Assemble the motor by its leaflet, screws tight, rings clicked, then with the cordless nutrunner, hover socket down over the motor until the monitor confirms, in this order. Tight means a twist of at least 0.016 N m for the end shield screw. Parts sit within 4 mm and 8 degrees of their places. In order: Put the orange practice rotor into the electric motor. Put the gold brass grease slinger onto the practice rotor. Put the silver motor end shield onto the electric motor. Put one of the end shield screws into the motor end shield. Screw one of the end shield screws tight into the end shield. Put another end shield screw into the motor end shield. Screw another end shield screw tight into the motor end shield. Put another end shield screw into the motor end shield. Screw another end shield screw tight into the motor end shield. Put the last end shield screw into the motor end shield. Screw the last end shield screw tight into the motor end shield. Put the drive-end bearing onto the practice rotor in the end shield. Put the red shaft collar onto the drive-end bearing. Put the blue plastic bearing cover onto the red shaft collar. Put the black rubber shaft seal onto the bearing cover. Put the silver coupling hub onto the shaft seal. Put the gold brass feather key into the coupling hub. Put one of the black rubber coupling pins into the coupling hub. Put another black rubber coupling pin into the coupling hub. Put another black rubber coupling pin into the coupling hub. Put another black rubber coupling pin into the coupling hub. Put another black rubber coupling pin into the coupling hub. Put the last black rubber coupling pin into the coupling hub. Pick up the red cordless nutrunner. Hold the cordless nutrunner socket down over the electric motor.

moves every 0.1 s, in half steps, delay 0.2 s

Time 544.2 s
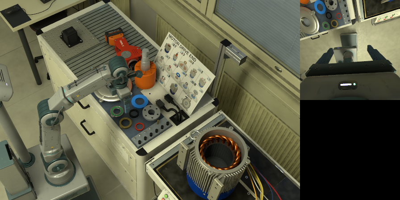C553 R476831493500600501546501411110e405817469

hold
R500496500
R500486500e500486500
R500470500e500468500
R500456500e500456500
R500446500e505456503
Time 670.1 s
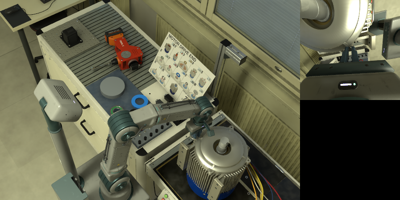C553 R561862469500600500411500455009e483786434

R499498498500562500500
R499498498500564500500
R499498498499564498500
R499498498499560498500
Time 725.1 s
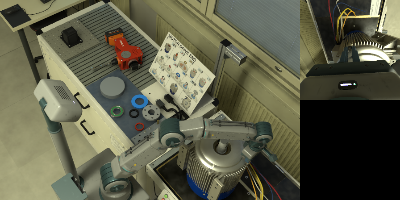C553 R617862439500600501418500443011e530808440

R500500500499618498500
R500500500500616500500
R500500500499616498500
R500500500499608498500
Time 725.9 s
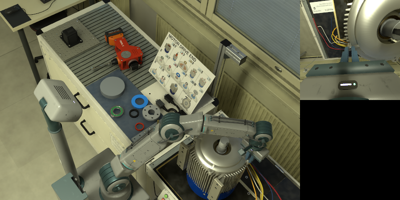C553 R617862439500600500441500581009e530811448

R498500501500452500510
R498500501500406500507
R498500501501384502500
R500500500501382502500
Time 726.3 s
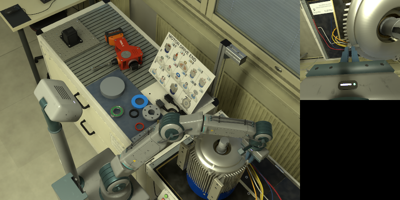C553 R617862439500600500434500575009e530810448

R500500500501382502500
R500500500500384500500
R498504499501384502500
R499504496501384502500
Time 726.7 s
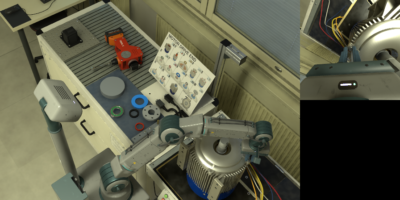C553 R618862439500600500400500502015e530809443

R501502498500382500500
R500500500500382500500
R498498501500384500500
R500498500501384502500
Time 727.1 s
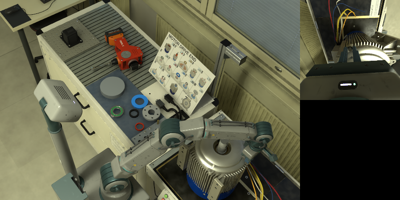C553 R617862439500600500432500427016e530808439

R500500500501384502500
R500500500500384500500
R498502499500384500500
R495502497499384502500
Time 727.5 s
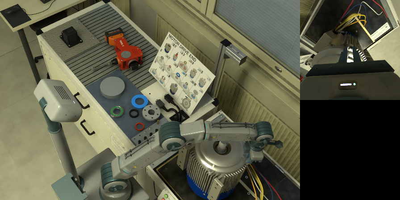C553 R618862439500600501508501400016e530808435

R495504497499382502500
R498504499500382500500
R499502498500384500500
R497504497498384501500
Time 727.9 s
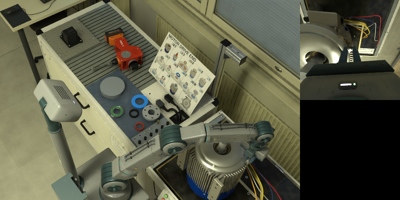C553 R617862440500600500580500440016e531808432

R497504497499382502500
R499504496499382502500
R499504496500384500500
R500502500500400500484
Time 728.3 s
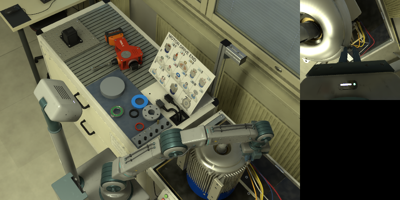C553 R617861440500600500598500519016e531808428

R498498501500476500500
R500498500500560500500
R500498500499608498500
R501498502500616500500
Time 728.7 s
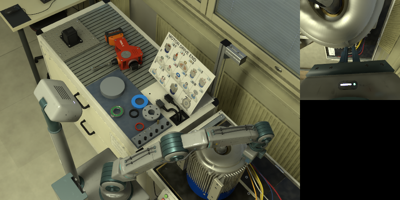C553 R617862439499600500572501570012e531808425

R501498502500616500500
R501498502499618498500
R501502502499618498500
R501502502499616498500
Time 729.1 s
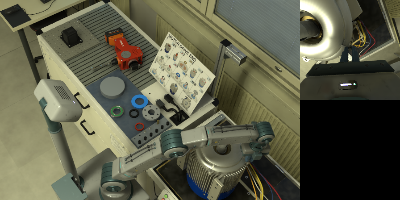C553 R617862439499600500600501498009e531808429

R501502502499616498500
R501502502499616498500
R501502502500616500500
R501502502500618500500
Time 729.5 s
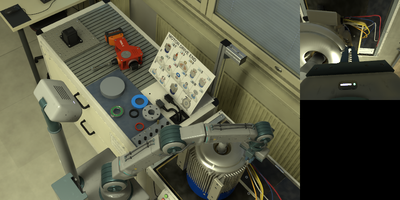C553 R617862439500600500565500424009e530807433

R501500502500618500500
R501500502499616498500
R501500502499616498500
R501500502499616498500
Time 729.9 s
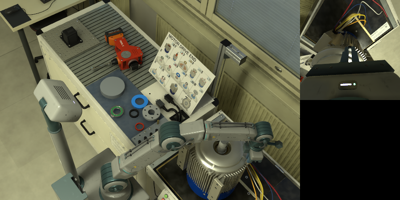C553 R617862439500600500487500401009e530808437

R501500502500616500500
R500500500500616500500
R500500500499618498500
R500500500499618498500
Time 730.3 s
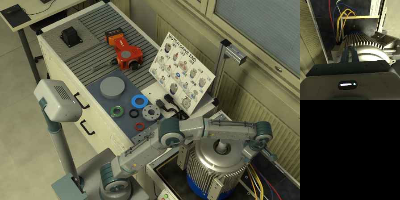C553 R617862439500600500418500443009e530808441

R500500500499616498500
R500500500500616500500
R500500500499616498500
R500500500498610499500
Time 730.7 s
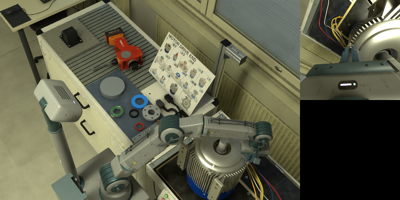C553 R617862439500600500403500523009e530809444

R500500500498570501500
R498500501500528500500
hold
hold
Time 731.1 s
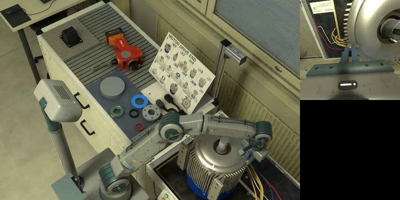C553 R617862439500600500441500581009e531811448

R500500500500500500500
hold
hold
hold
R500500500498452501510
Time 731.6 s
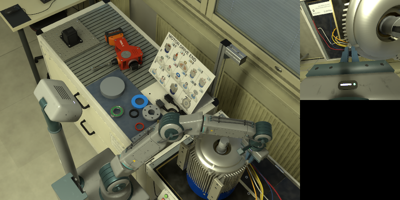C553 R617862439501600500443500582009e530810448

R498500501499406502507
R497500503501384504500
R498502501501384502500
R498502499501382502500
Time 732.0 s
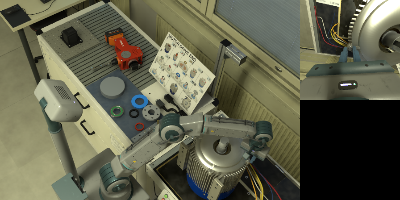C553 R618862439500600500415500552015e530810447

R497504497501382502500
R497504495501382502500
R499504496500384500500
R500502500500384500500
